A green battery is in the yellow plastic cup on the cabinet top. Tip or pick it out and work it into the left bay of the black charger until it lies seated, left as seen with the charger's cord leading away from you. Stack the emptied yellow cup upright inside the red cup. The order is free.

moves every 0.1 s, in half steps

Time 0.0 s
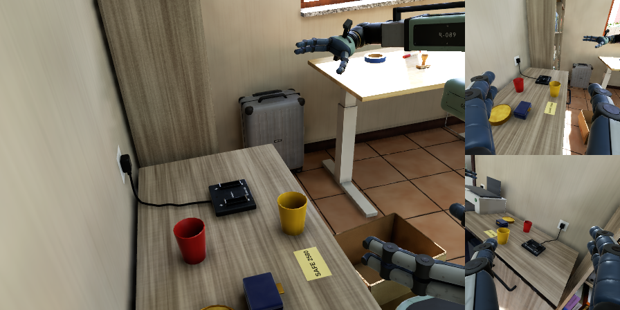C530 R556580519428507431433467567126t500425646i512574647m488574647e612572539 L549580334453507588588506547126t500575645i512426647m488426647e596572297

R500498500 Lt500499500i500501500m500501500
L492508527497498495500t500488500i500512500m500512500
L479520568489494490500i500512500m500512500
L467532607484490484500t500489500i500511500m500511500
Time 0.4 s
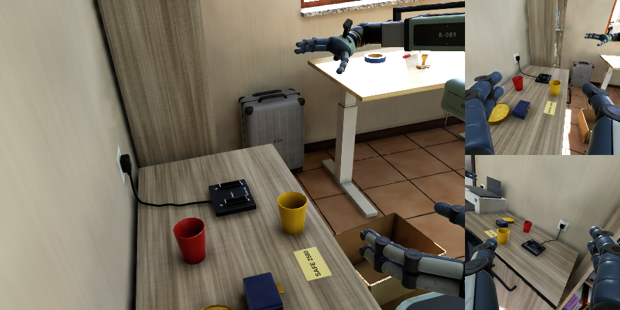C530 R556580519428507431433467567126t500425646i512574647m488574647e612572539 L547582340451511587587505548110t500564646i512437647m488437647e595572301

L463540626482486481500t500493499i500509499m500509499
L461542634480486481500t500494500i500504500m500504500
L461544634480484481500t500495500i500504500m500504500
L459544636480484481500t500501501i500504501m500504501
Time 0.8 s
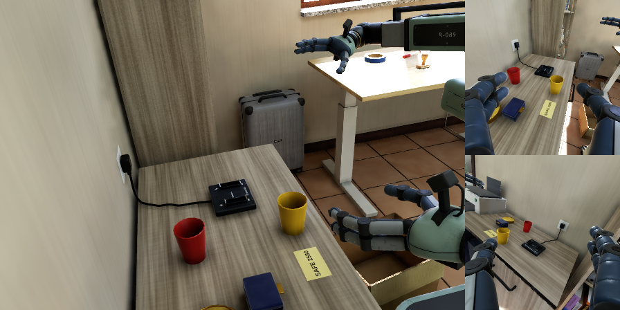C530 R556580519428507431433467567126t500425646i512574647m488574647e612572539 L541589361447525581584501555097t500558646i512443647m488443647e594570321

L459544636481484479500t500490502i500513501m500513501
L459544636481484479500t500499500i500501500m500501500
L459542636480484481500t500487500i500509500m500509500
L459542636480484481500t500503498i500495499m500495499
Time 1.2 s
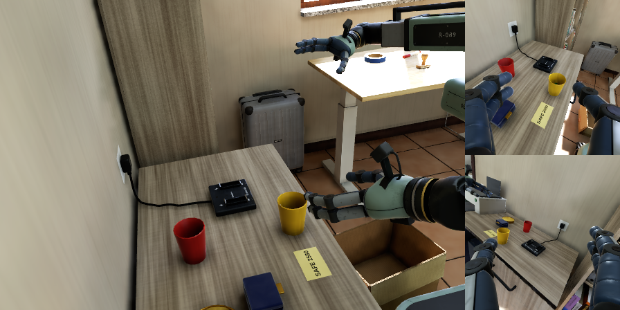C530 R556580519428507431433467567126t500425646i512574647m488574647e612572539 L534597383444539573579498562083t500551647i512451647m488451647e592569343

L459542638480482481500
L459542638480482481500t500506499
L459542638480482483500
L459546636480482483500
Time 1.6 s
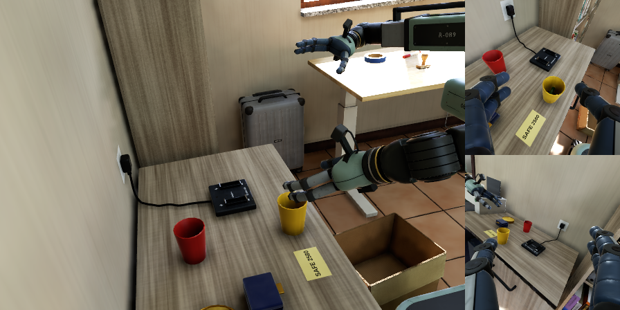C530 R556580519428507431433467567126t500425646i512574647m488574647e612572539 L528604405442553562572497569093t500556645i512446647m488446647e588569365

L460554632480480483500i500499500m500499500
L467574611478480483500
L477600578478480483500
L488594545484484486500
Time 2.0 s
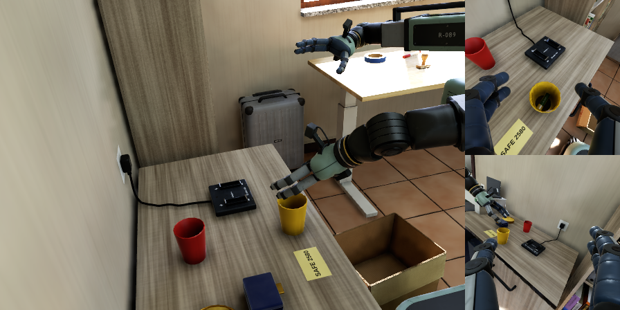C530 R556580519428507431433467567126t500425646i512574647m488574647e612572539 L523618421442565549564499577093t500556646i512445647m488445647e583572386

L495562520
L499528506
hold
hold
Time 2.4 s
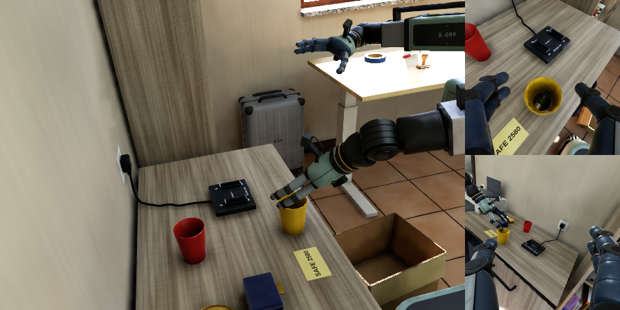C530 R556580519428507431433467567126t500425646i512574647m488574647e612572539 L522623423442568546562500579093t500556646i512445647m488445647e582577390

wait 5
L498498498
hold
hold
hold
L502518498
L502536498t500495500i500505500m500505500
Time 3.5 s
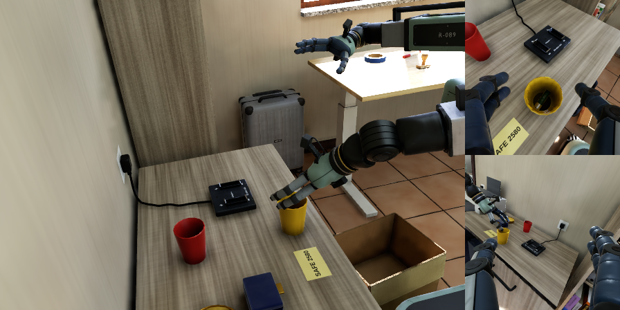C530 R556580519428507431433467567126t500425646i512574647m488574647e612572539 L522624423442568546562500579093t500556646i512445647m488445647e581577390

L502554498
L502558498i500505500m500505500
L502560498t500498500i500505500m500505500
L504556499t500498500i500504500m500504500
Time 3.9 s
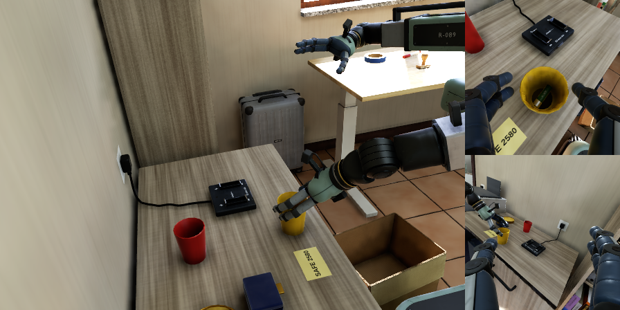C530 R556580519428507431433467567126t500425646i512574647m488574647e612572539 L523634423442568546562500578082t500551646i512451647m488451647e581584390

L502542498
Lt500497500i500502500m500502500
Lt500499500
Lt500496500i500505500m500505500
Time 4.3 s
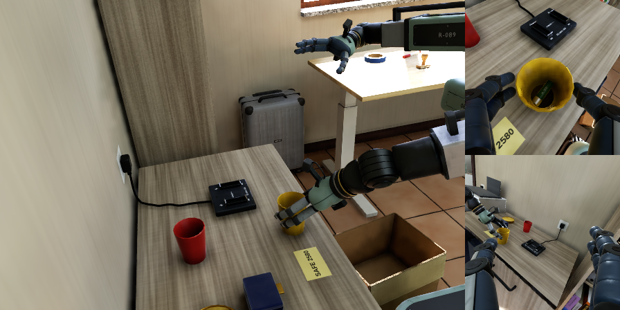C530 R556580519428507431433467567126t500425646i512574647m488574647e612572539 L523638422442568546562500578078t500549645i512454647m488454647e581589390

Lt500491500i500511500m500511500
Lt500489500i500512500m500512500
Lt500490500i500512500m500512500
L500498498t500489500i500510500m500510500
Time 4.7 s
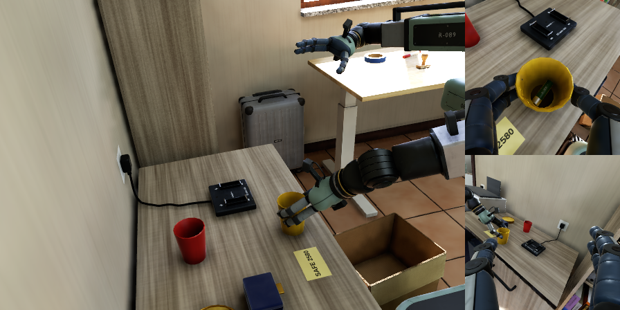C530 R556580519428507431433467567126t500425646i512574647m488574647e612572539 L523638422442568546562500579059t500540646i512465647m488464647e581589390

Lt500499500i500501500m500501500
Lt500495499i500502499m500503499
Lt500490498i500506498m500506498
Lt500488498i500508499m500509499
Li500508499m500509499
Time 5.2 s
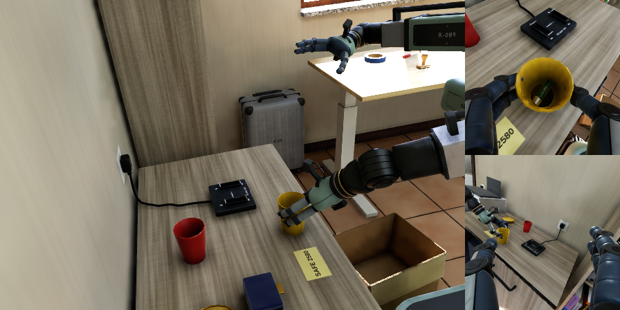C530 R556580519428507431433467567126t500425646i512574647m488574647e612572539 L523638422442568546562500579058t500539645i512465646m488464646e581589390

Lt500488498i500509499m500510499
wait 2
L496472497483508508500
L492446497466516513500
L487434494447526521500
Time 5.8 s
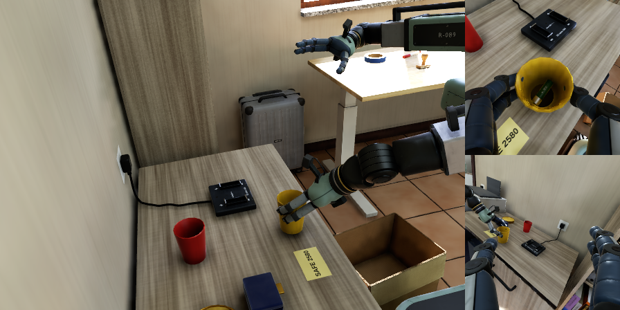C530 R556580519428507431433467567126t500425646i512574647m488574647e612572539 L522635422442569543564507576057t500539645i512466646m488464647e581585391

L481440491436532524500
L472456486432534523500
L462472481431536521500
L455486478429538517500
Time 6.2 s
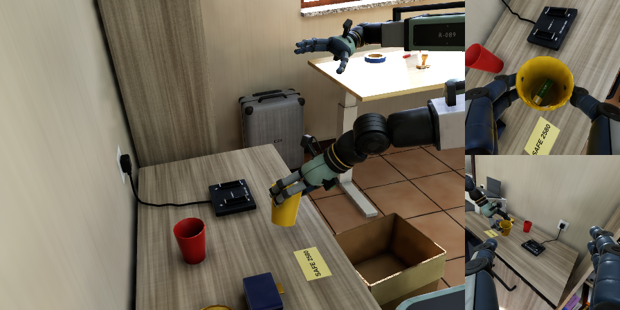C530 R556580519428507431433467567126t500425646i512574647m488574647e612572539 L519628421439574530573536558056t500539645i512466646m488465647e579577397

L451496475427540514500
L447502475426540510500
L445508472426540508500
L443512472427540504500
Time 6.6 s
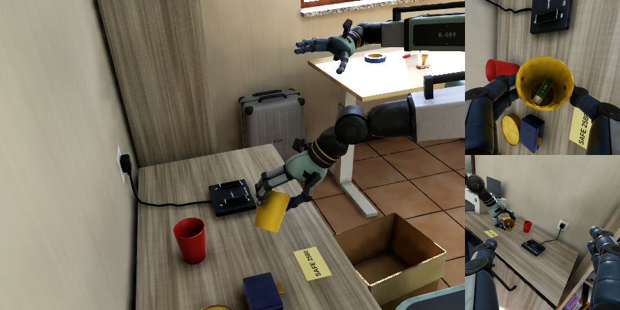C530 R556580519428507431433467567126t500425646i512574647m488574647e612572539 L511627417438577513578559522056t500539645i512466646m488465647e572576403

L445516474427540500500
L451520477428542496500
L456524480428542494500
L466532483429542490500
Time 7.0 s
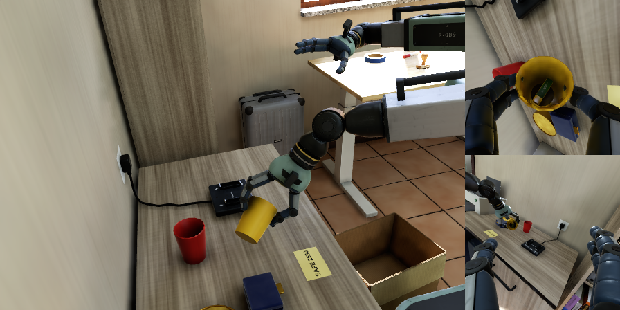C530 R556580519428507431433467567126t500425646i512574647m488574647e612572539 L503630412439579495578559479056t500539645i512466646m488465647e563578408

L474542486429540488500
L483550494429540484500
L490556497432538483500
L496558499448530485500
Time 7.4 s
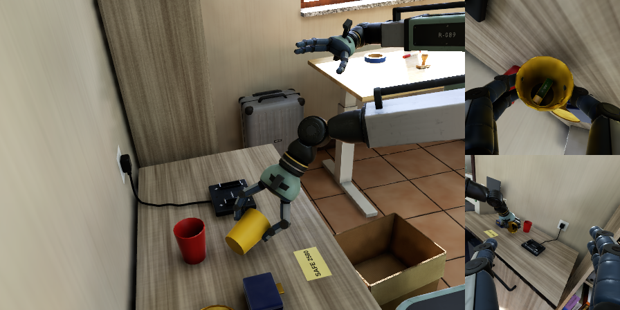C530 R556580519428507431433467567126t500425646i512574647m488574647e612572539 L498639410441577476571535438056t500539645i512466646m488465647e557586416

L500554500465520489500
L502538500
hold
L500506500
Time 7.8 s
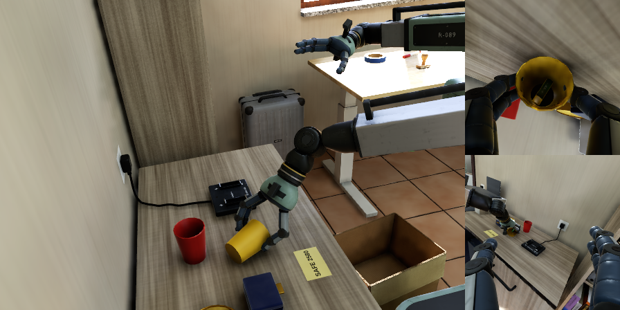C530 R556580519428507431433467567126t500425646i512574647m488574647e612572539 L498645410442575469566521428056t500539645i512466646m488465647e556592420

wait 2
L500504498t500494499i500505499m500505499
Lt500501500i500501500m500501500
Lt500502500i500498500m500498500
Lt500504500i500496500m500496500
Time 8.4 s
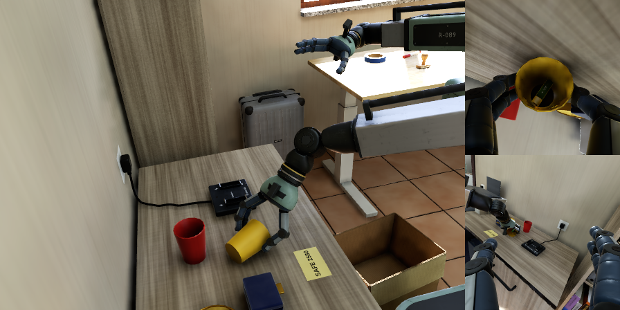C530 R556580519428507431433467567126t500425646i512574647m488574647e612572539 L498646410442575469566521428059t500540645i512464647m488464647e556593420

hold
hold
Lt500500501i500497500m500498500
Lt500499500m500498500
L500498500495500495500t500499500
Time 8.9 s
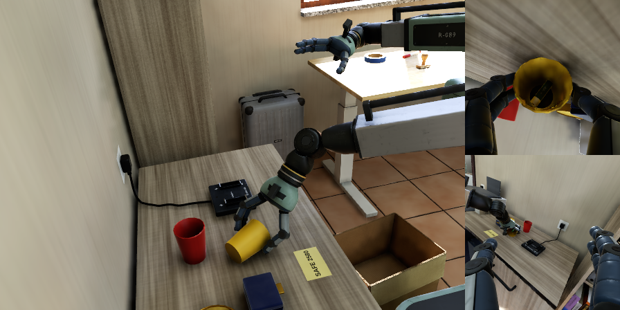C530 R556580519428507431433467567126t500425646i512574647m488574647e612572539 L498646410442576469566521428065t500543645i512461646m488460647e556593420

L498496500487502488500
L496496501478502481500
L496496499475502476500
L499496496477502479500
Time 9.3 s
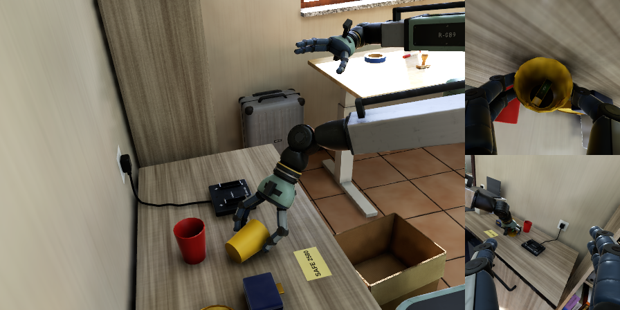C530 R556580519428507431433467567126t500425646i512574647m488574647e612572539 L498646410447577464567512426065t500542645i512459646m488459647e552592424

L506496489
L503498492
L491498509
L488498511
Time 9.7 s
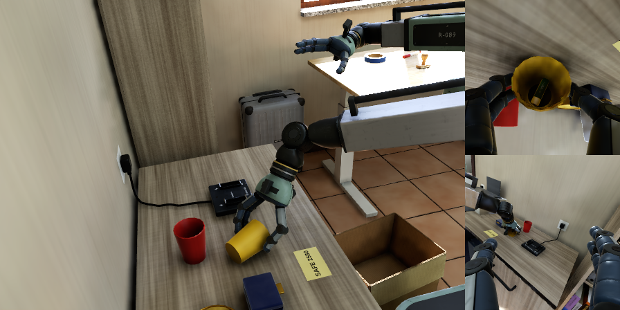C530 R556580519428507431433467567126t500425646i512574647m488574647e612572539 L498646410452577458566500425066t500542645i512459646m488459647e550592426

L503498496
L507498491
L496498501
L491500507
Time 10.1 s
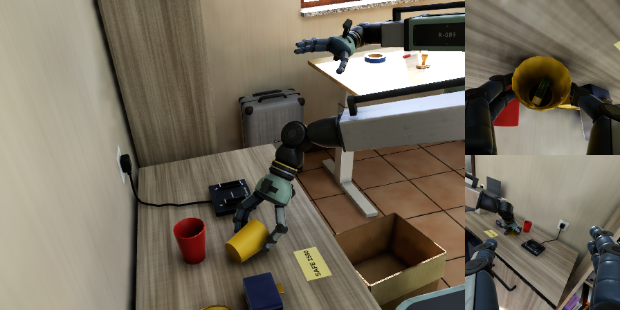C530 R556580519428507431433467567126t500425646i512574647m488574647e612572539 L498646410452577458566500425066t500542645i512459646m488459647e550592426

L503500494
L507500491
L498498502
L493498507
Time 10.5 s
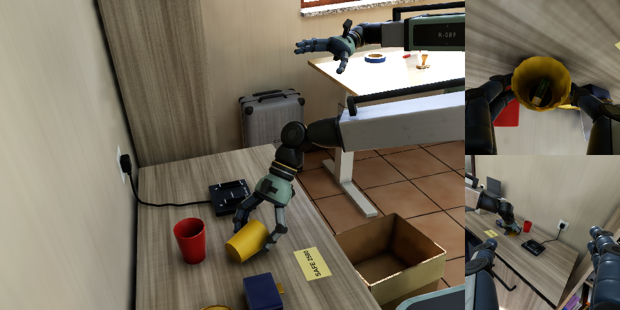C530 R556580519428507431433467567126t500425646i512574647m488574647e612572539 L498646410452577458566500425066t500542645i512459646m488459647e550592426

L503498494
hold
L498498502
L493498507
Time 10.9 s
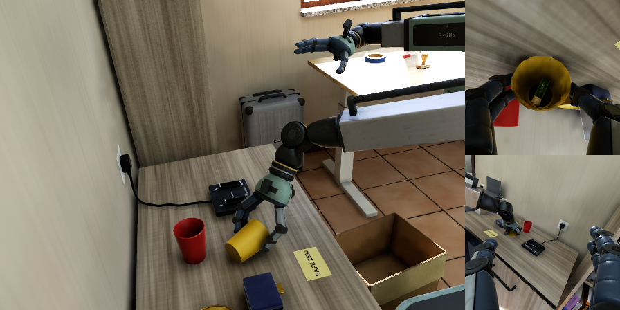C530 R556580519428507431433467567126t500425646i512574647m488574647e612572539 L498646410452577458566500425066t500542645i512459646m488459647e550592426

L503498496
hold
L496500501
L493500505
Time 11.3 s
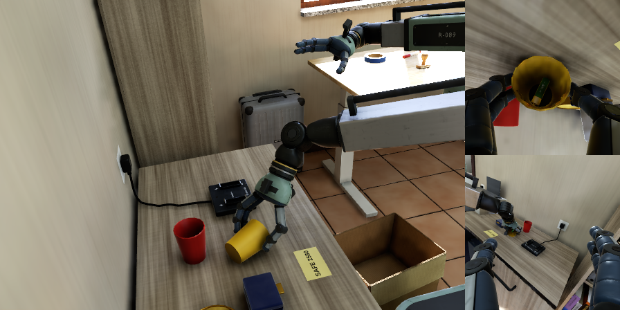C530 R556580519428507431433467567126t500425646i512574647m488574647e612572539 L498646410452577458566500425066t500542645i512459646m488459647e550592426

L503500494
L507498491
L496498501
L493498507
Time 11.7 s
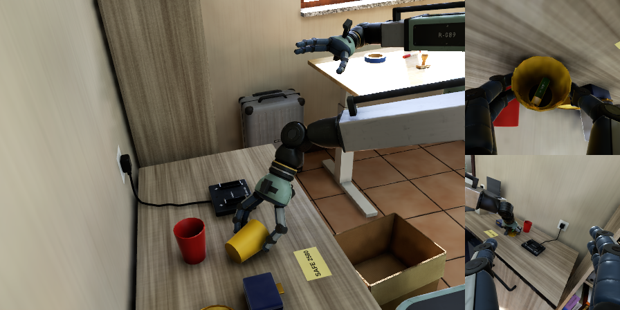C530 R556580519428507431433467567126t500425646i512574647m488574647e612572539 L498646410452577458566500425066t500542645i512459646m488459647e549592426

L503498494
L507498491
L498498502
hold
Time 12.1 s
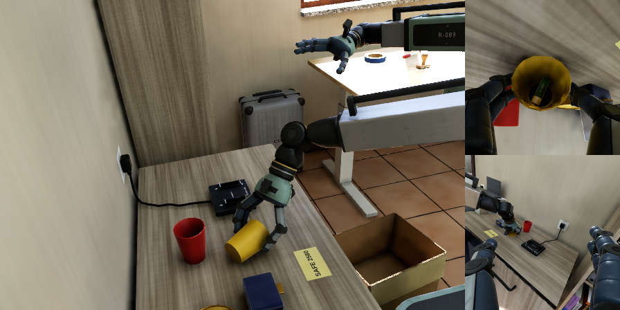C530 R556580519428507431433467567126t500425646i512574647m488574647e612572539 L498646410452577458566500425066t500542645i512459646m488459647e549592426

L503498494
hold
L496500501
L493500507
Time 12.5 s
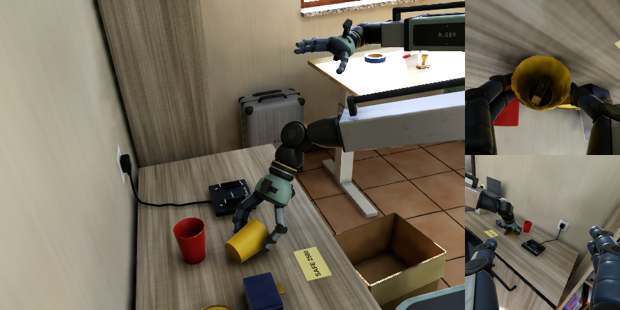C530 R556580519428507431433467567126t500425646i512574647m488574647e612572539 L498646410452577458566500425066t500542645i512459646m488459647e550592426

L503500496
hold
L496498501
L493498505
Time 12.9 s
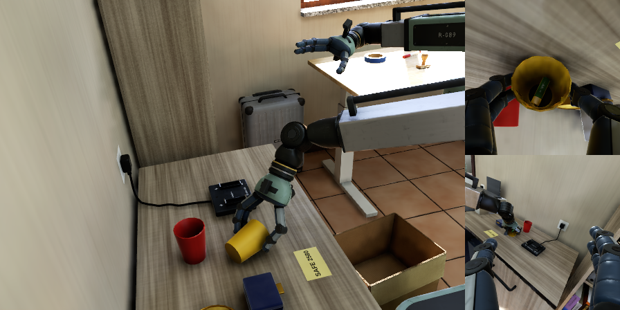C530 R556580519428507431433467567126t500425646i512574647m488574647e612572539 L498646410452577458566500425066t500542645i512459646m488459647e549592426

L503498494
L507498491
L496498501
L493498507
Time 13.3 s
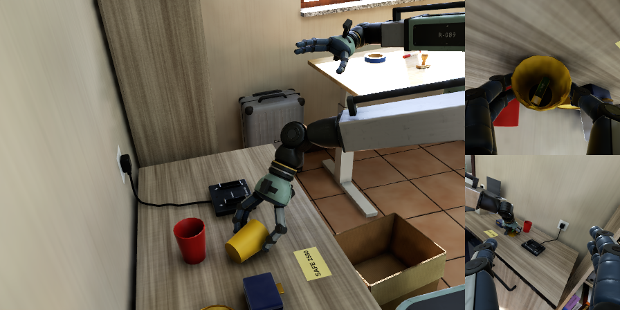C530 R556580519428507431433467567126t500425646i512574647m488574647e612572539 L498646410452577458566500425066t500542645i512459646m488459647e549592426

L503498494
L507500491
L498500502
hold
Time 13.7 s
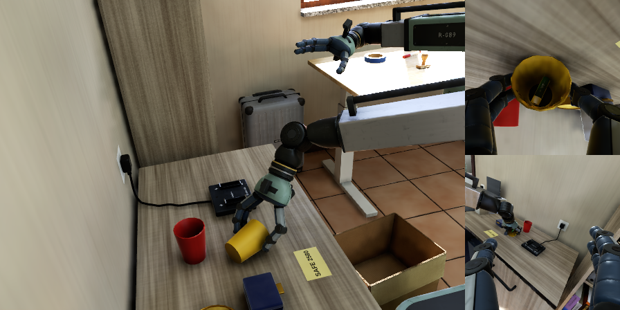C530 R556580519428507431433467567126t500425646i512574647m488574647e612572539 L498646410452577458566500425066t500542645i512459646m488459647e549592426

L503498494
hold
L496498501
L493498507
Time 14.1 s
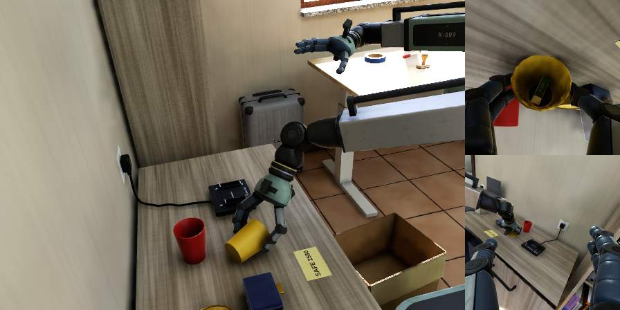C530 R556580519428507431433467567126t500425646i512574647m488574647e612572539 L498646409452577458566500425066t500542645i512459646m488459647e549592426

L503498496
hold
L498498502
L493500505
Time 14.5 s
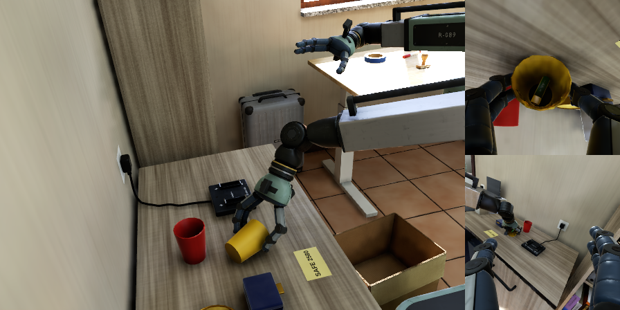C530 R556580519428507431433467567126t500425646i512574647m488574647e612572539 L498646409452577458566500425066t500542645i512459646m488459647e549592426

L503500494
L507500491
L496498501
hold
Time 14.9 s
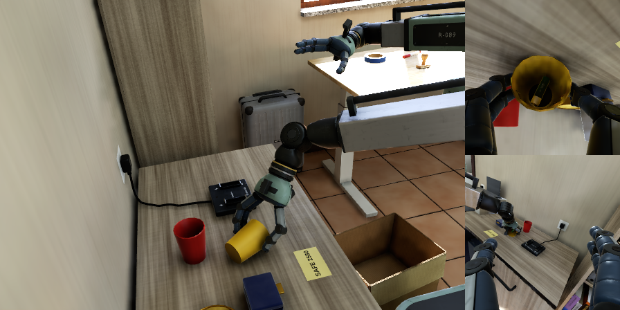C530 R556580519428507431433467567126t500425646i512574647m488574647e612572539 L498646409452577458566500425066t500542645i512459646m488459647e549592426

L503498494
L507498491
L498498502
L493498507
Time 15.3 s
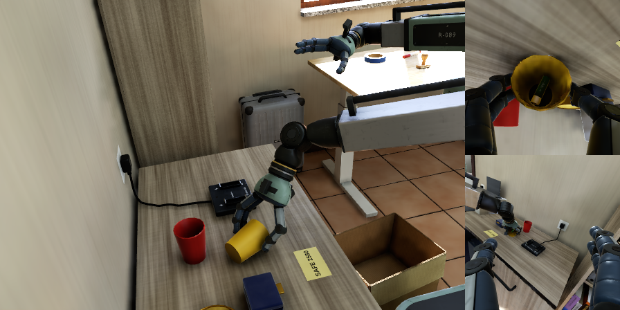C530 R556580519428507431433467567126t500425646i512574647m488574647e612572539 L498646409452577458566500425066t500542645i512459646m488459647e549592426

L503498494
L507500491
L496500501
L493500507
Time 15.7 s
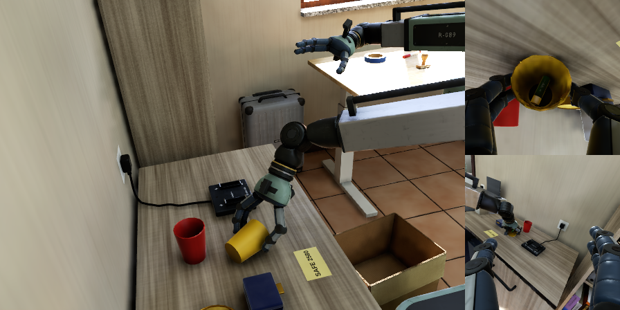C530 R556580519428507431433467567126t500425646i512574647m488574647e612572539 L498646409452577458566500425066t500542645i512459646m488459647e549592426

L503498494
hold
L498498502
L493498507
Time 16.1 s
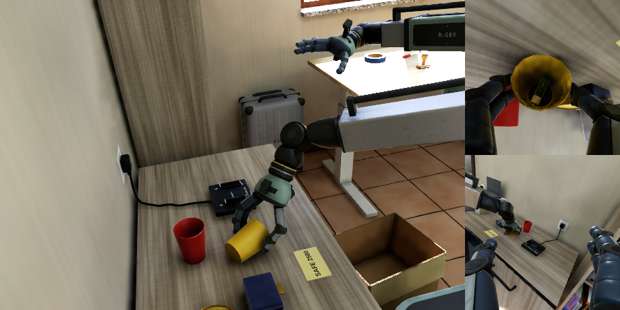C530 R556580519428507431433467567126t500425646i512574647m488574647e612572539 L498646409452577458566500425066t500542645i512459646m488459647e549592425

L503498496
L508498489
L500498498
L491500507
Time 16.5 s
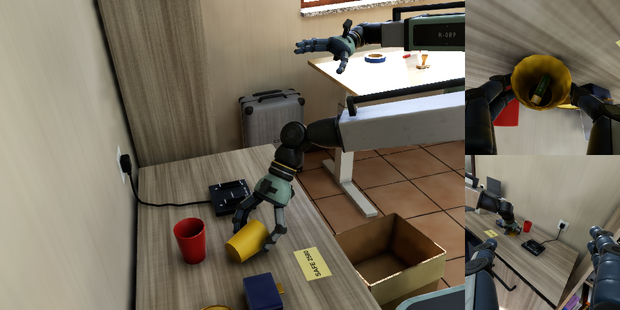C530 R556580519428507431433467567126t500425646i512574647m488574647e612572539 L498646409452577458566500425066t500542645i512459646m488459647e549592425

L493500505
L500500498
hold
L503498494
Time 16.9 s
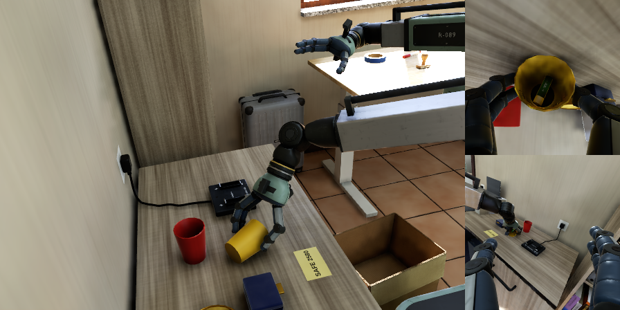C530 R556580519428507431433467567126t500425646i512574647m488574647e612572539 L497646410452577458567500425066t500542645i512459646m488459647e549592426

hold
hold
hold
L509498495
L513498492
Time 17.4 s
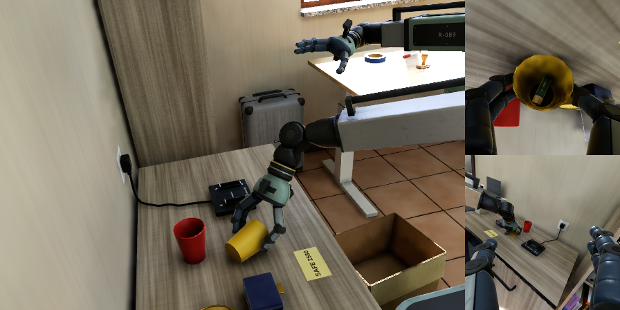C530 R556580519428507431433467567126t500425646i512574647m488574647e612572539 L498646410452577458566500425066t500542645i512459646m488459647e549592426

L504500503
L490500515
L495500507
L505498491
